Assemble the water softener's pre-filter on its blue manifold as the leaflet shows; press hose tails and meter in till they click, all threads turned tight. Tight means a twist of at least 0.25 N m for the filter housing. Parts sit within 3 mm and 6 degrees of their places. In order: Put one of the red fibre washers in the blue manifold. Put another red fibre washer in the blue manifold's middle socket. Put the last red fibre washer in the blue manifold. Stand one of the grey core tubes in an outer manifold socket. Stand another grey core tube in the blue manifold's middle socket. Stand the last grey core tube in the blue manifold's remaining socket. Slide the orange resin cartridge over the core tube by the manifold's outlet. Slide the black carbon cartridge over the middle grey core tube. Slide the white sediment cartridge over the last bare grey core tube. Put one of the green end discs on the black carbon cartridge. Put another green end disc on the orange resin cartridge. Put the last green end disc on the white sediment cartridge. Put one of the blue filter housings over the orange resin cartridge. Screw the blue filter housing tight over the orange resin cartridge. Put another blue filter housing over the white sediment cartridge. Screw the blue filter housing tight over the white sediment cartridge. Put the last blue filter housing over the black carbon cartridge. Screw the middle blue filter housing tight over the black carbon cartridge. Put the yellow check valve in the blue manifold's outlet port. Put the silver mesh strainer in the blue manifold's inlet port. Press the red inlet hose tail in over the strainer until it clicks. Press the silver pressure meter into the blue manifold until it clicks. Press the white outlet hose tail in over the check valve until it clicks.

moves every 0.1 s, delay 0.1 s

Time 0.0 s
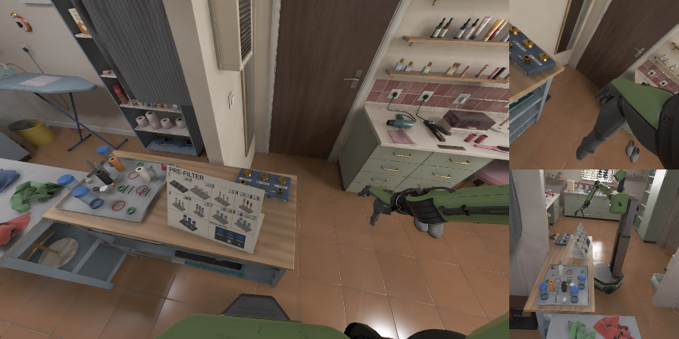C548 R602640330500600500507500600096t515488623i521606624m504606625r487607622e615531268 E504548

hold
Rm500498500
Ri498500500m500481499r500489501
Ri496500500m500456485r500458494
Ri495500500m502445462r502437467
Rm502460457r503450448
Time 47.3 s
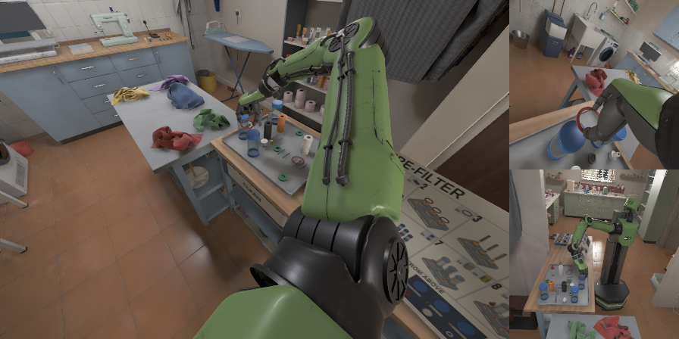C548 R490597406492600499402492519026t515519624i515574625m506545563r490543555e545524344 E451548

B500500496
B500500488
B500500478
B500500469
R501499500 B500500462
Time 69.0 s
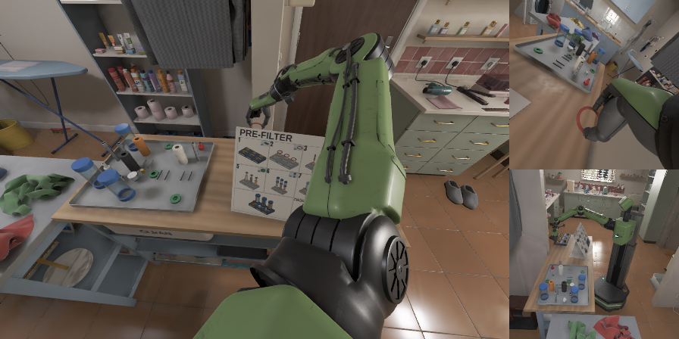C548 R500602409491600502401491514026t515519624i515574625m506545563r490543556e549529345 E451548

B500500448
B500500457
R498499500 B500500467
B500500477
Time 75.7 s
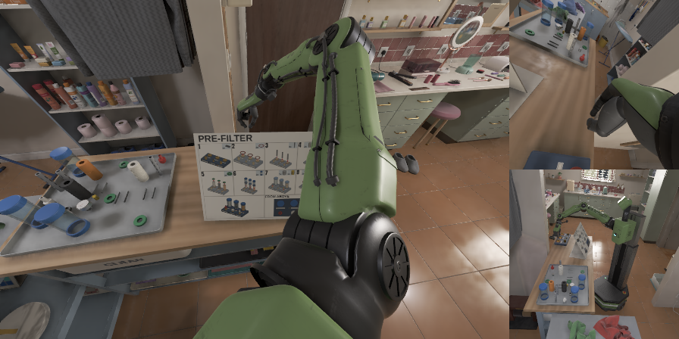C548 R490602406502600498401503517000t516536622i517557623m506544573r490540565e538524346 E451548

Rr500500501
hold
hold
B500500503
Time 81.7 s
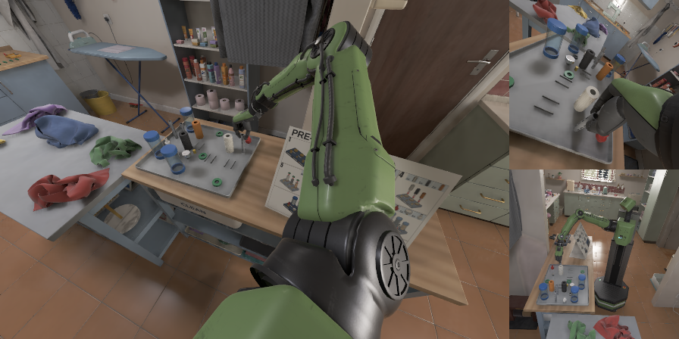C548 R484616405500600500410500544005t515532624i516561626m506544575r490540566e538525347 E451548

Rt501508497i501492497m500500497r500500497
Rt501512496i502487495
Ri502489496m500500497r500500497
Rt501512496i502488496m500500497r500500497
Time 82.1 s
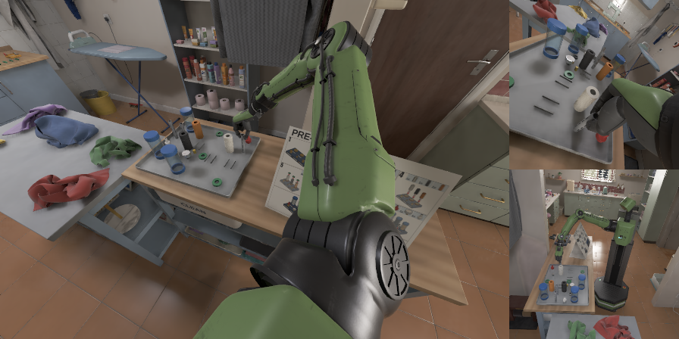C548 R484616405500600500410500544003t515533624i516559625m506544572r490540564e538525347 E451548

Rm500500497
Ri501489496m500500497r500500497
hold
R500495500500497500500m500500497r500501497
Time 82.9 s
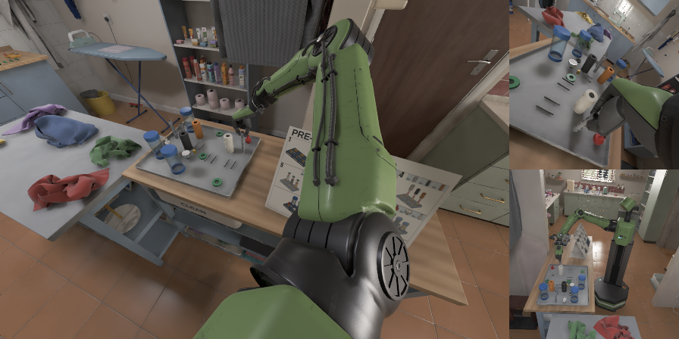C548 R484609405500600500406500534003t515534624i516559625m507544565r490541557e538523346 E451548

R499475499500489500500
R499483499500492500500
R500492500
hold
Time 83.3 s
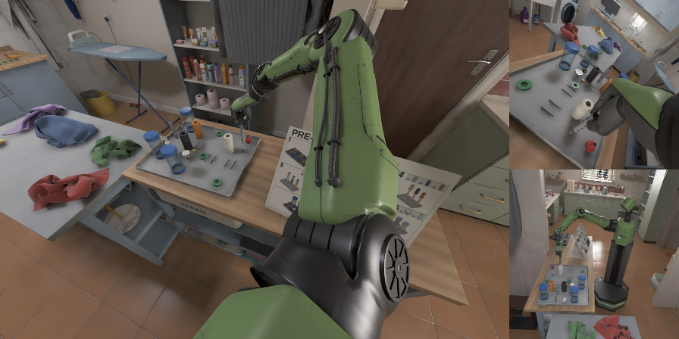C548 R484601405500600500402500521003t515534624i516559625m507544563r490542556e538521345 E451548

hold
hold
B500500497
B500500489
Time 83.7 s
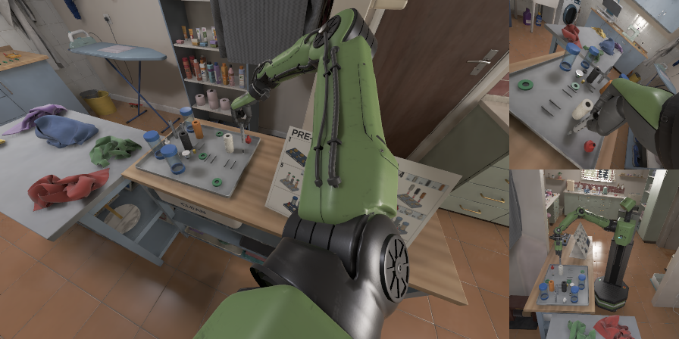C548 R484601405500600500402500520003t515534624i516559625m507544563r490542556e537521345 E451548

B500500475
R501500500 B500500462
R502500500 B500500450
R502500500 B500500440
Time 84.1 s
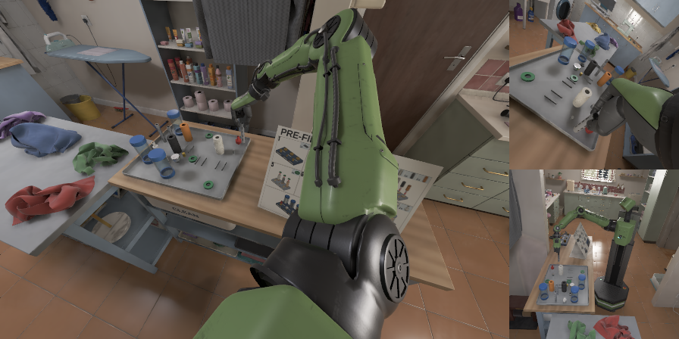C548 R484601405500600500402500520003t515534624i516559625m507544563r490542556e535521346 E451548

B500500432
R501499500 B500500427
B500500423
B500500422
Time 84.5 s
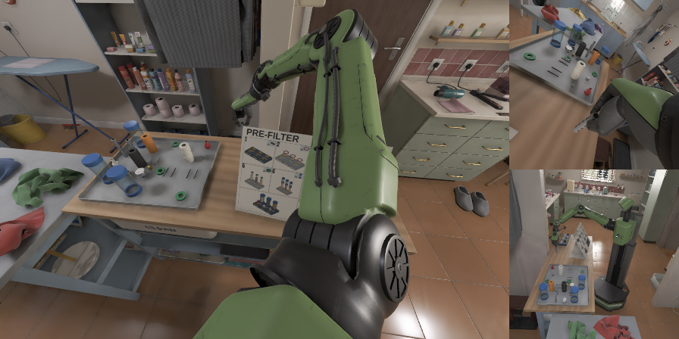C548 R485601405500600500402500520003t515534624i516559625m507544563r490542556e538521345 E451548

B500500423
B500500427
B500500433
B500500441
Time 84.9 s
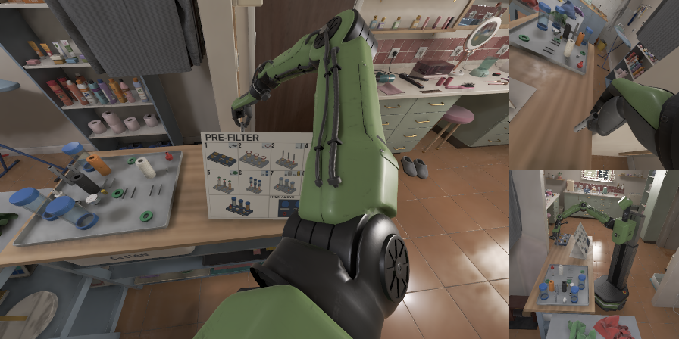C548 R484601405500600500402500520003t515534624i516559625m507544563r490542556e538521345 E451548

B500500451
B500500462
R498500499 B500500475
B500500488
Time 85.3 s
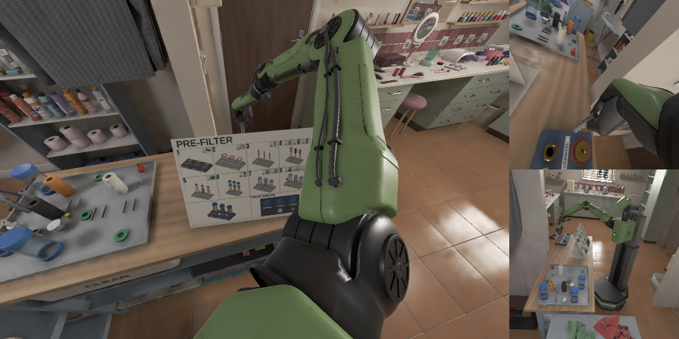C548 R484601405500600500402500520003t515534624i516559625m507544563r490542556e536521346 E451548

R497500499
hold
hold
hold
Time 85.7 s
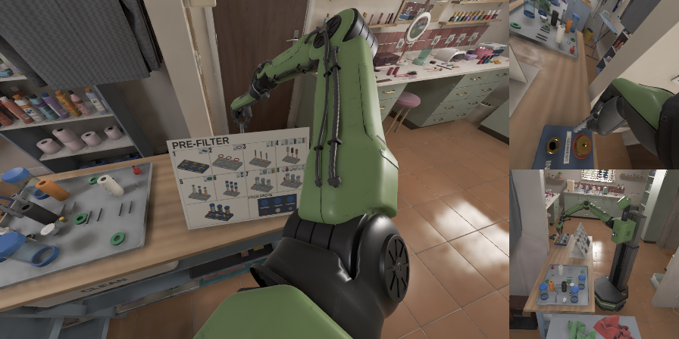C548 R484601405500600500402500520003t515534624i516559625m507544563r490542556e538521345 E451548

hold
R505494510500504500500
R511488519500508500500
R514489521500509500500
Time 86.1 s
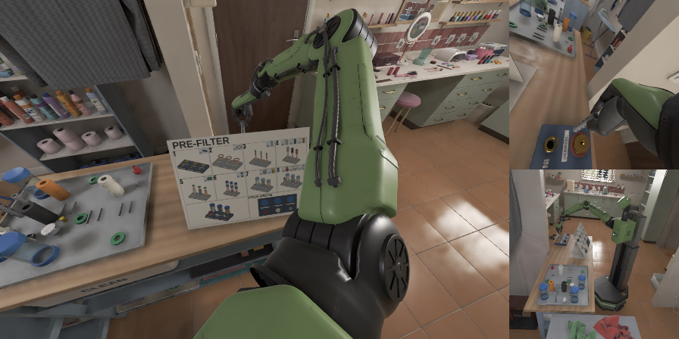C548 R485599408500600500403500524003t515534624i516559625m507544563r490542556e537521345 E451548

R514495518500508500500
R510502513500507500500
R506508508500506500500
R502507504500504500500
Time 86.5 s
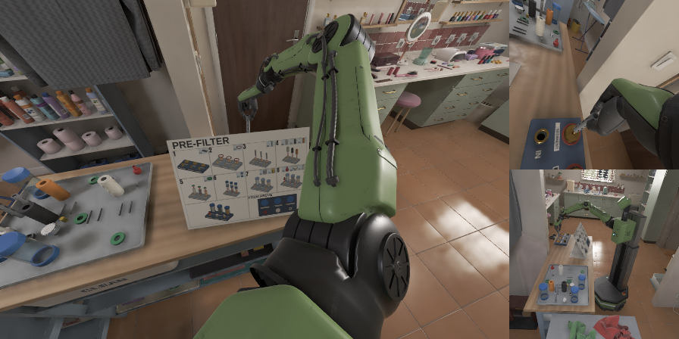C548 R490598414500600500406500535003t515534624i516559625m507544563r490542556e538523346 E451548

R500503501500502500500
R500501500
hold
hold
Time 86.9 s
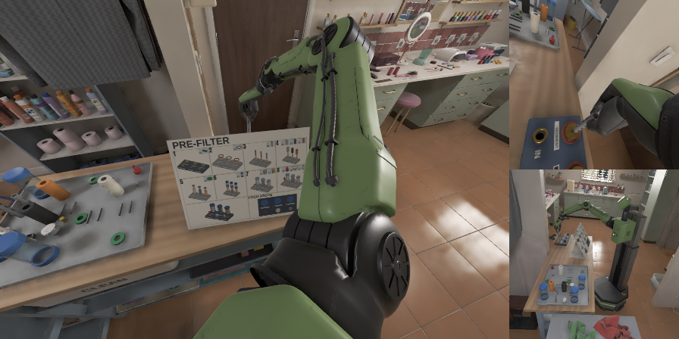C548 R491599415500600500407500537003t515534624i516559625m507544563r490542556e538524346 E451548

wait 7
R500499500
Rt503512496m500501500r500501499
hold
R500500500
hold
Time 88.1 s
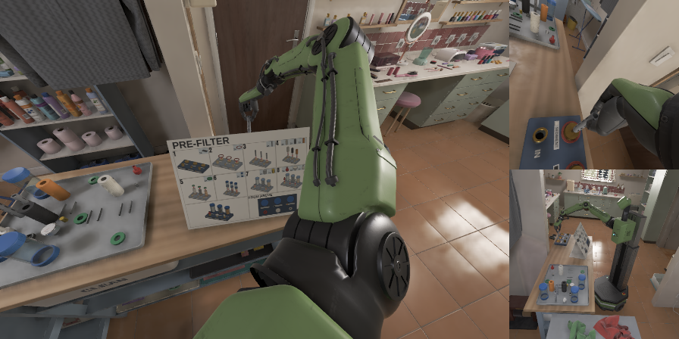C548 R491599415500600500407500537003t516534624i516559625m507545563r490543556e538524346 E451548

R499503500500502500500
R499505500500504501500t501511497
R499504500
hold
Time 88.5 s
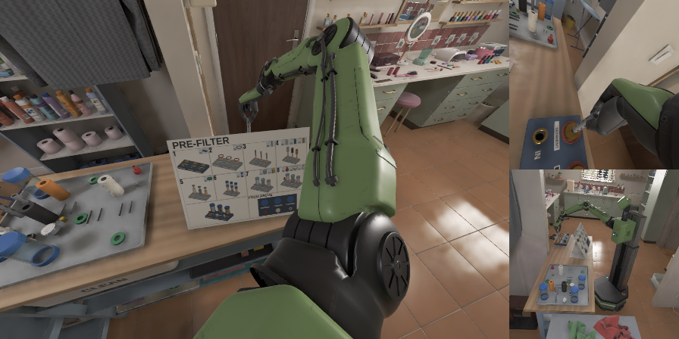C548 R491601415499600500408499540003t516534624i516559625m507545563r490543556e538524346 E451548

R500502500500501500500
R500504500500502500500
R500505500500502500500
R500505499500502500500
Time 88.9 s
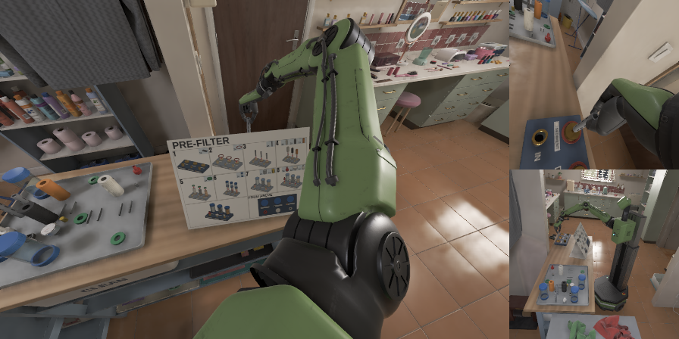C548 R491602415499600500409499542004t516534624i516559625m507545563r490543556e538524346 E451548

hold
R500501500
hold
hold
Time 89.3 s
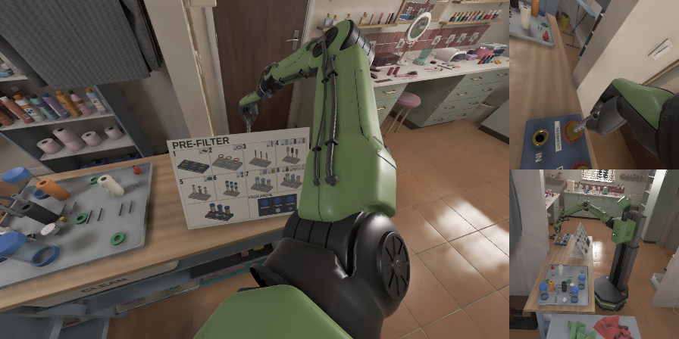C548 R491603415499600500410499543004t516534624i516559625m507545563r490543556e538525346 E451548

R499504500500502500500
R499508500500504500500
R500507499t500512496
R500503499
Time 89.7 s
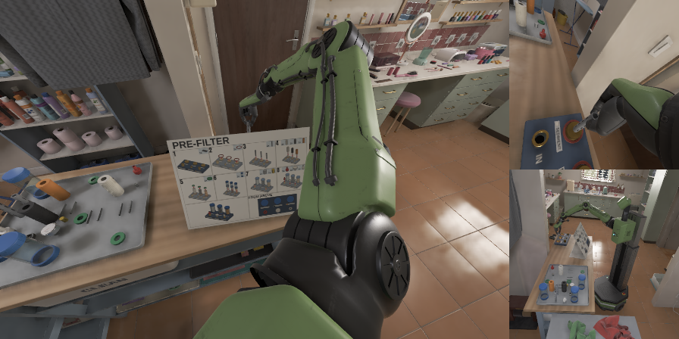C548 R491605415499600500411499546004t516534624i516559625m507545563r490543556e538525347 E451548

R500500500
hold
Rt501509497i501491497
Rt500503499i500497499
Rt500499500i500501500
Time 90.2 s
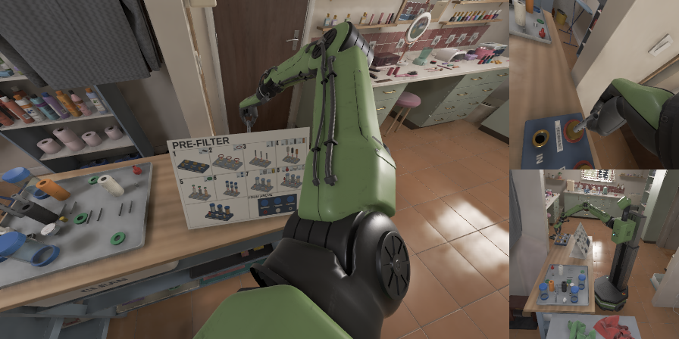C548 R491606415499600500412499547004t515533624i516559625m507545563r490543556e538525347 E451548

Rt500498500i500502500
Rt500497500i500503500
Rt501496500i500504500
Rt500495500i499505500m500498503r500498504
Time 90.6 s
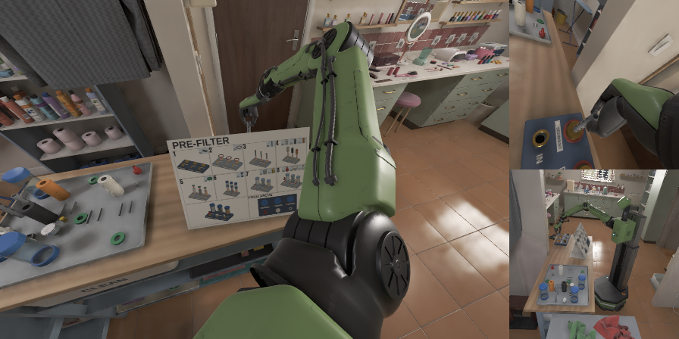C548 R491605415499600500412499547008t514531624i516562625m507545563r490543556e538525347 E451548

Rt500496500m500497505r500499505
Ri499503500m500500506r500499505
Rm500500504r500499506
Ri500501500
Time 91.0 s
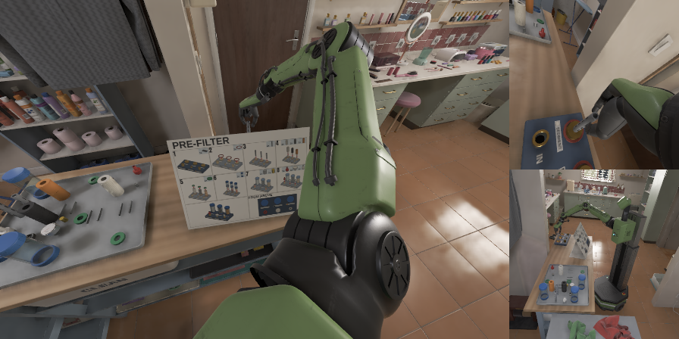C548 R491605415499600500411499547014t514526624i515568625m507543568r490542561e538525347 E451548

Rm499500502r500499504
Rm499500502
Rm500500502
Rm500500502
R500498500m500500502
R500490500500496500500m500500502
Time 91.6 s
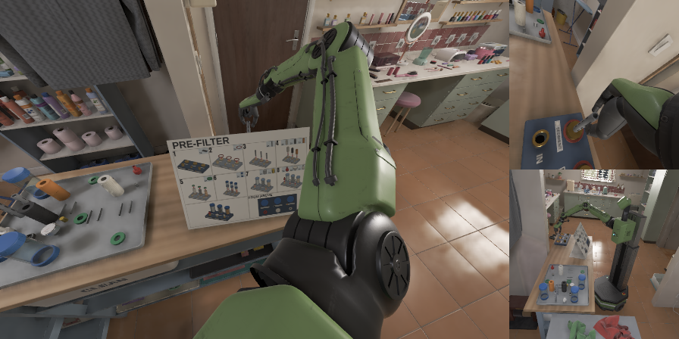C548 R491605415499600500411499547015t514526624i515569625m506543571r490540566e538525347 E451548

R499481499500493500500
R498480497499492501500m500501502
R497485493499494501500
R494492488498495502500
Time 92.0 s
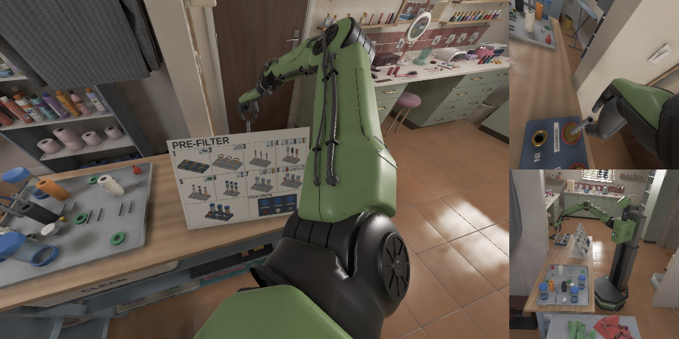C548 R490599415498600500408499539015t514526624i515568625m506543573r490540566e538524346 E451548

R492498482497495503500
R491503478495495504500
R492501481495496504500
R495500488497498503500
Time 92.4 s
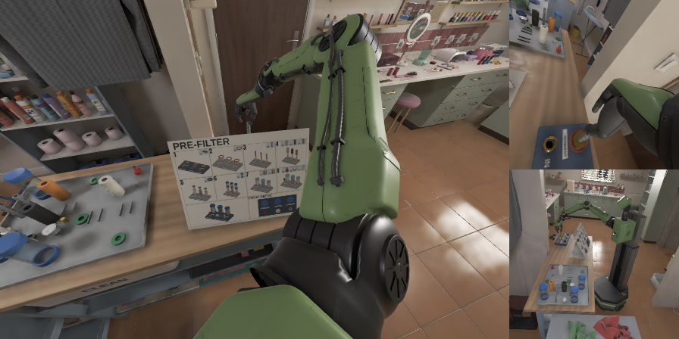C548 R487598408495600495406496533015t514526624i515568625m506543574r490540566e541522345 E451548

R498499495
hold
hold
hold
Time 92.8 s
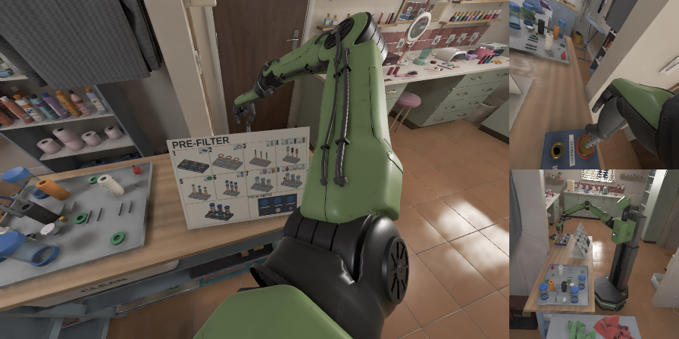C548 R486598405492599492405495531015t514526624i515568625m506543574r490540566e542522345 E451548

B500500504
B500500513
B500500524
R498500499 B500500534
B500500543
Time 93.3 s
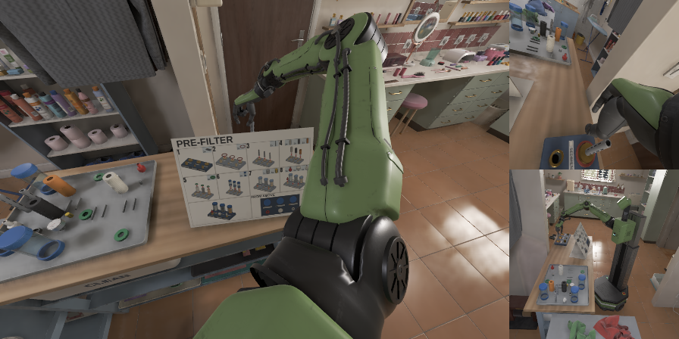C548 R486598405492599492405495531015t514526624i515568625m506543574r490540566e542522345 E451548

B500500551
R499499499 B500500558
B500500565
B500500571
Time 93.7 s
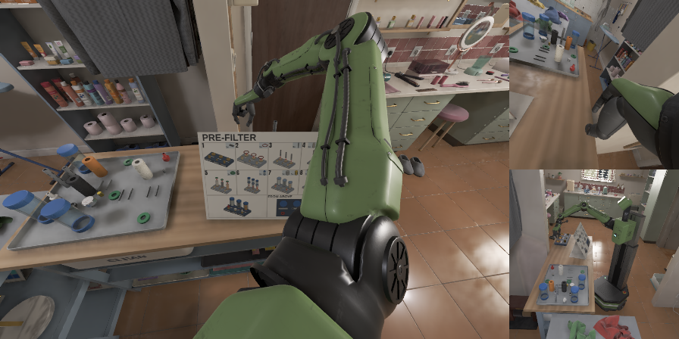C548 R485598405492599492405495531015t514526624i515568625m506543574r490540566e542522345 E451548

R499500499 B500500576
B500500580
B500500582
B500500583
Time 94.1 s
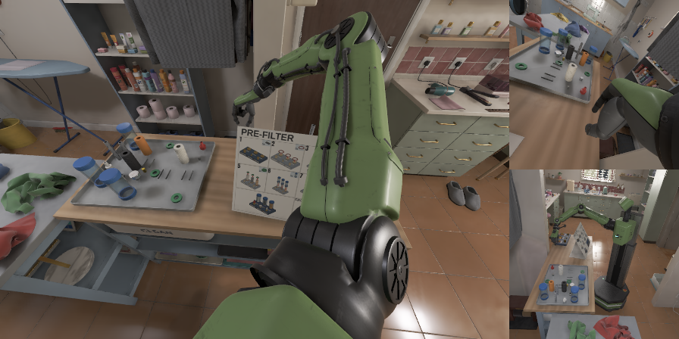C548 R485598404492599492405495531015t514526624i515568625m506543574r490540566e538522346 E451548

B500500583
B500500582
B500500580
B500500576
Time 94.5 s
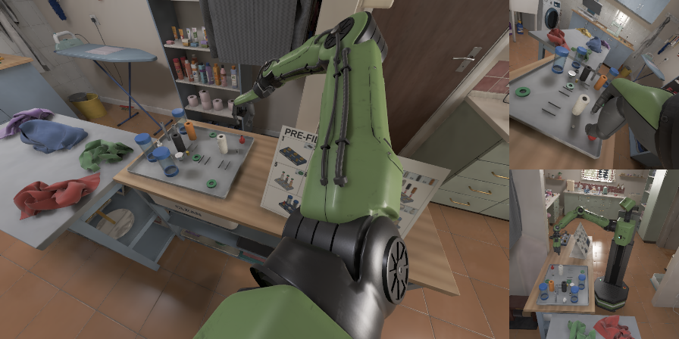C548 R485598404492599492405495531015t514526624i515568625m506543574r490540566e542522344 E451548

B500500572
B500500566
B500500560
B500500552
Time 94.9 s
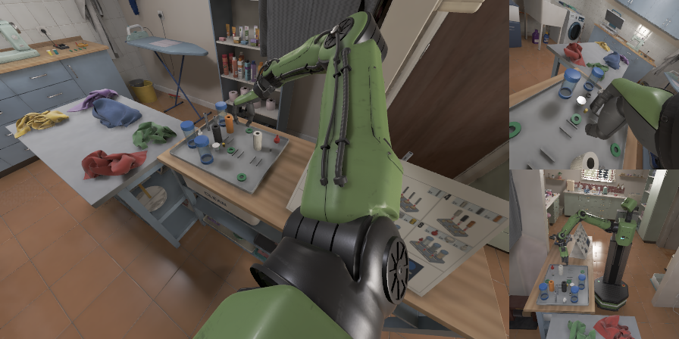C548 R485598404492599492405495531015t514526624i515568625m506543574r490540566e540522345 E451548

R501499500 B500500543
B500500534
R501500500 B500500525
R501500500 B500500516
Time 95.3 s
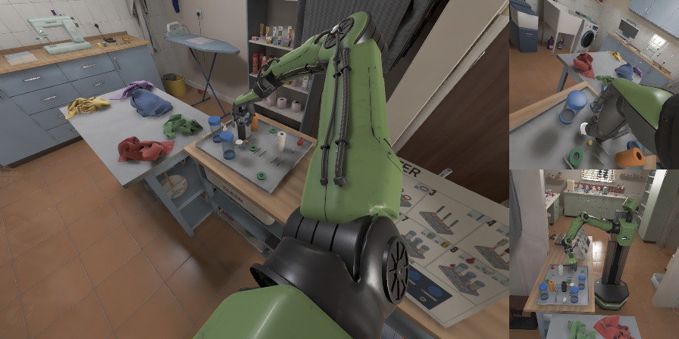C548 R485598405492599492405495531015t514526624i515568625m506543574r490540566e542522345 E451548

R502500500 B502500507
B510500501
B525500499
B541500499
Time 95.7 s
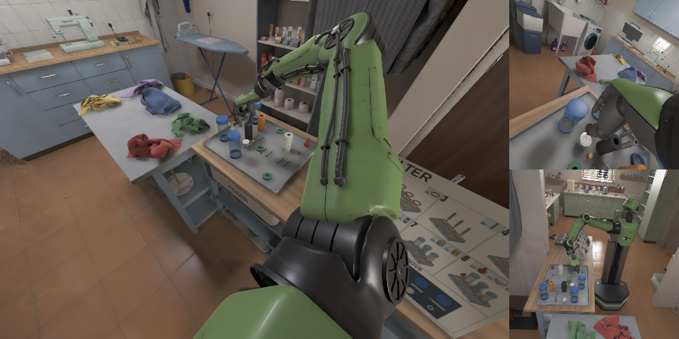C548 R486597405492599492405494531015t514526624i515568625m506543574r490540566e542522345 E451548

B551500500
B552500500
B547500500
R502498498 B535500500
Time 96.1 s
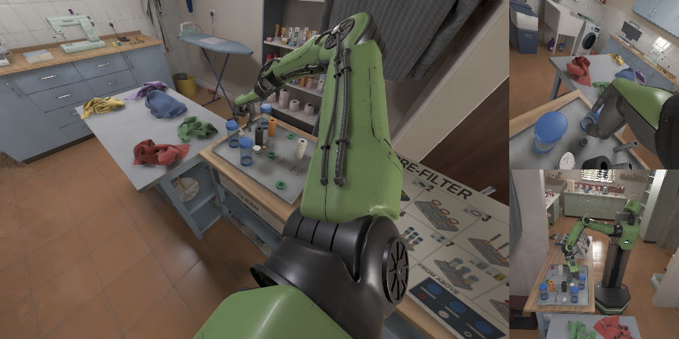C548 R486598405492599492405495531015t514526624i515568625m506543574r490540566e543522344 E451548

B518500500
hold
hold
hold
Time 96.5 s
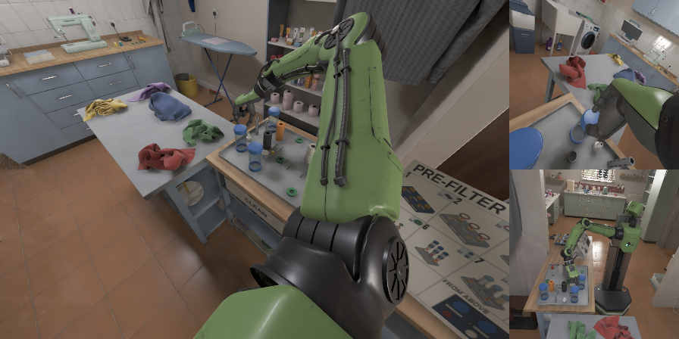C548 R486598405492599492405495531015t514526624i515568625m506543574r490540566e543522344 E451548

hold
hold
hold
hold
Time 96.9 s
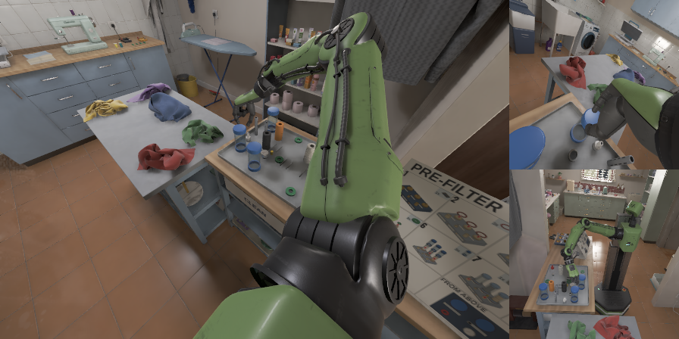C548 R486598405492599492405495531015t514526624i515568625m506543574r490540566e543522344 E451548

R509500510501503499500
R518502521502507498500
R527503529502509497500
R532502532502511497500
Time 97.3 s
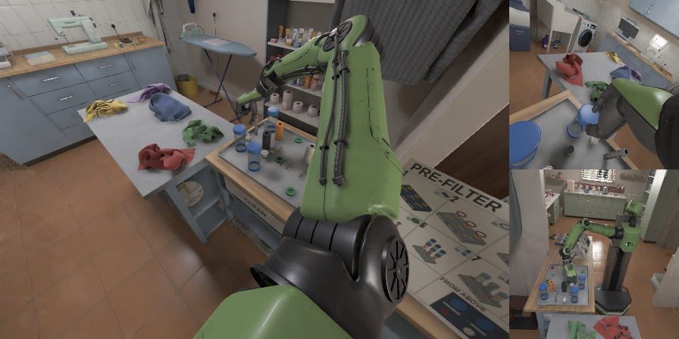C548 R490598409493600494407496535015t514526624i515568625m506543574r490540566e542524345 E451548

R535500532503512497500
R535500530503512497500
R531500525503511497500
R524502519502509497500
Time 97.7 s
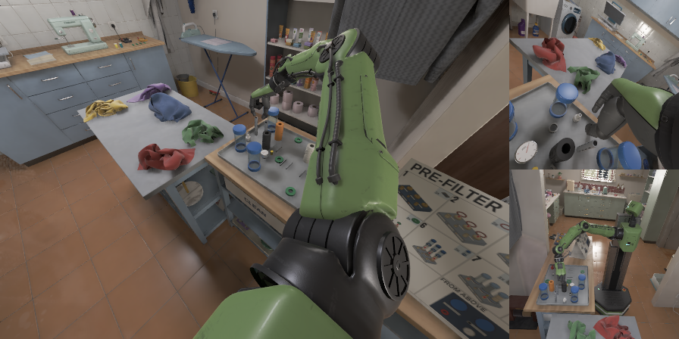C548 R504598422496600498414498550015t514526624i515568625m506543574r490540566e543528347 E451548

R515505512501507497500
R508509506500506498500
R503507503500504499500
R501503501
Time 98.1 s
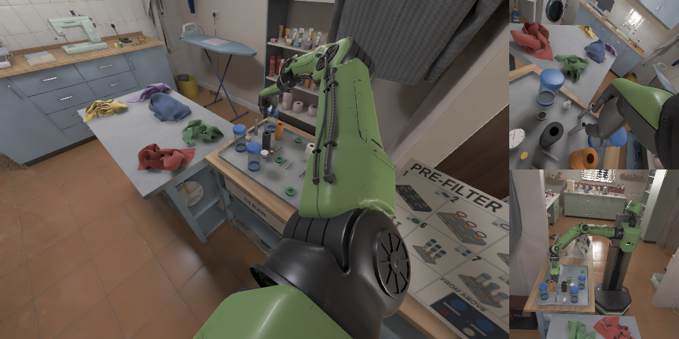C548 R512601428500600500420500560015t514526624i515568625m506543574r490540566e542531347 E451548

hold
R499500500
hold
hold
hold
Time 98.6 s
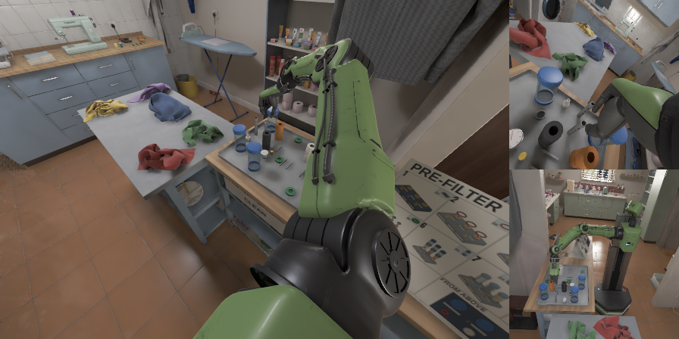C548 R512601428500600500421500561015t514526624i515568625m506543574r490540566e542531348 E451548

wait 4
R500510500500504500500
R500520500500508500500
R500524500500509500500
R499521500500508500500
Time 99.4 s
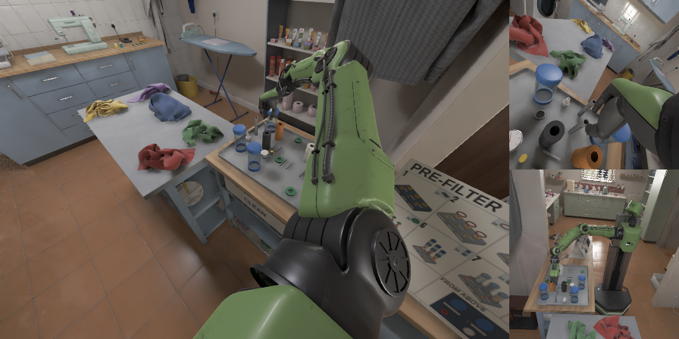C548 R512607428500600500425500567015t514526624i515568625m506543574r490540566e542533348 E451548

R500520500500509500500
R500519500500508500500
R500512500501505500500
hold
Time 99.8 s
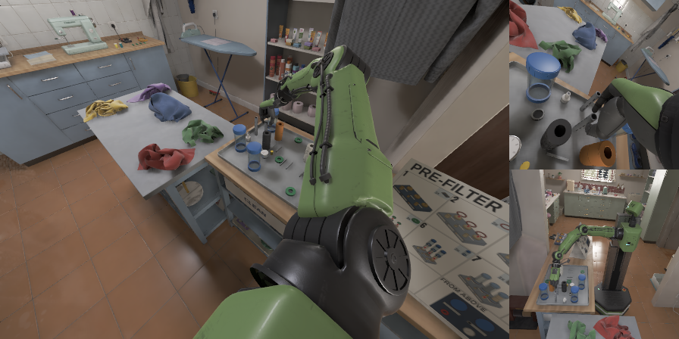C548 R512614428500600500433500574015t514526624i515568625m506543574r490540566e542534348 E451548

hold
hold
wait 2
Rt500503500i500496500
hold
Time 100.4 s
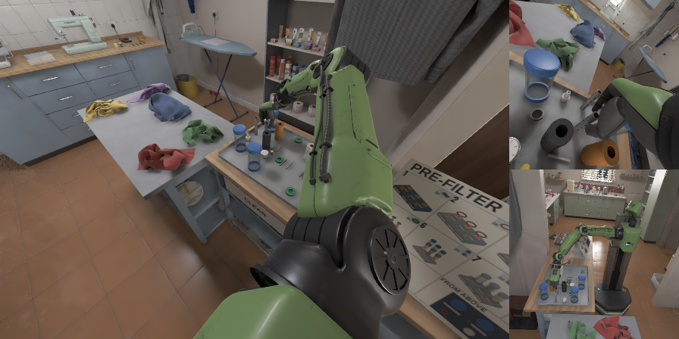C548 R512615428500600500434500575015t514526624i515568625m506543574r490540566e542535348 E451548

Rt500503500i500496500
Rt500503500i500495500
hold
Rt500503500i500495500
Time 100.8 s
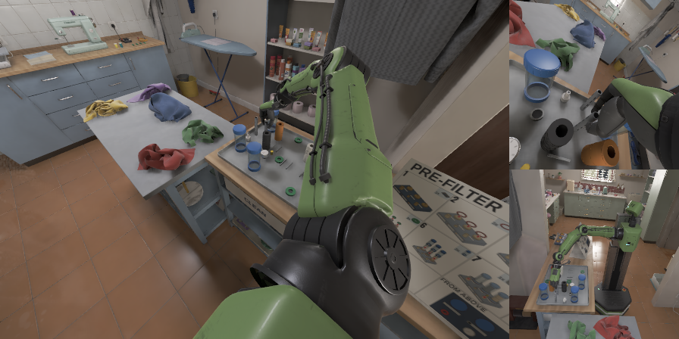C548 R512615428500600500434500575008t515530624i515563625m506543574r490540566e542535348 E451548

Ri500495500
Rt500503500i500495500
Rt501501500i501497499
Rt501506498i501493497m500500498r500500499
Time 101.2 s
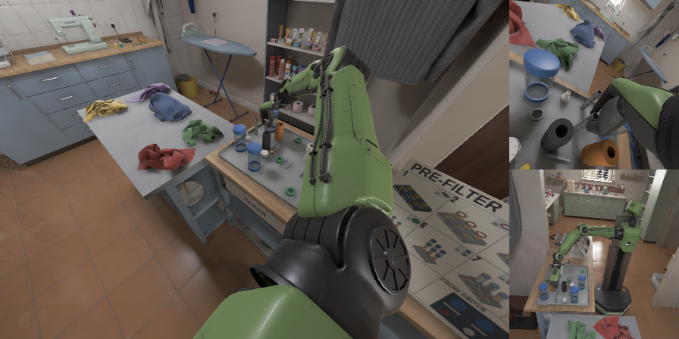C548 R512615428500600500434500575005t515531624i516559626m506543574r490540566e542535348 E451548

Rt501511497i502489496m500500497r500500497
Rt501513496m500500497
Ri502489496m500500497r500500497
Rm500500497r500500497
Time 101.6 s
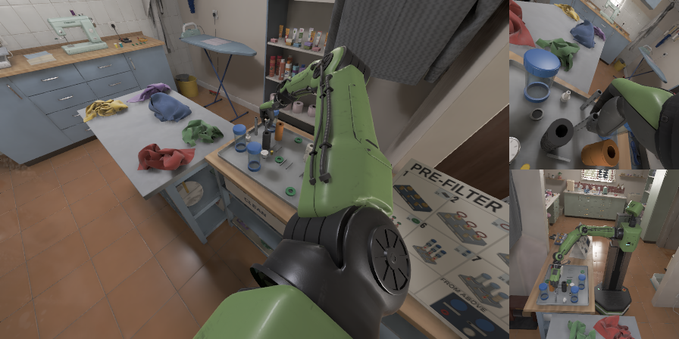C548 R512615428500600500434500575004t515532624i516558625m506544571r490540563e542535348 E451548

Rm500500497
Rm500500497r500500497
hold
R500494500500498500500m500500497r500501497
R499483500500493500500
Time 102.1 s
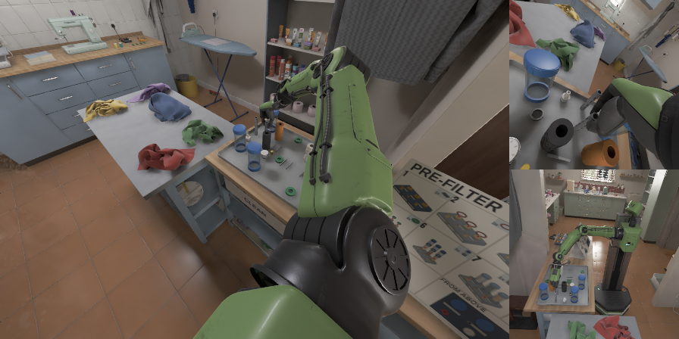C548 R512615428500600500434500575004t515532624i516558625m507544567r490540559e542535348 E451548

R496474499500489501500m500500497r500501498
R490471496501488502500
R482468494501487502500
R475463491501486502500t502512496m500501498r500501499
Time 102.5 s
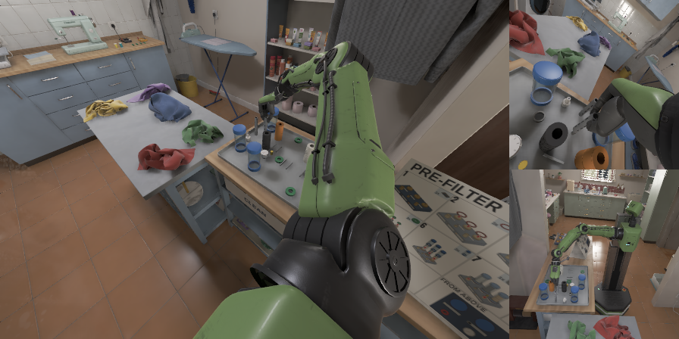C548 R510606428498600501425498566004t515532624i516558625m507544564r490542557e543532348 E451548

R470459488502485503500
R470458484502484503500
R472460482502485503500
R474464481502486503500
